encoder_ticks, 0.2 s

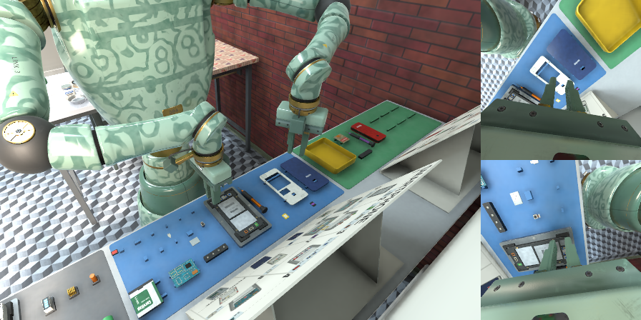R joints 65 17 -91 98 91 -103 25, 383 -25 41, 1 0 -100, -100 0 -1, 17. L joints 81 46 -94 108 103 -94 33, 434 204 112, 1 0 -100, 87 50 1, 20. Torso joints 369. Base. Camera 793 -236 542, -62 45 -64, 59 80 -1
2785,2241,1017,3165,3079,880,2329,17,2965,2569,973,3279,3221,975,2418,20,369,0,0,2048

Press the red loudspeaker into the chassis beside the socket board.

2779,2337,1019,3238,3068,894,2308,17,2965,2569,973,3279,3221,975,2419,20,369,0,0,2048
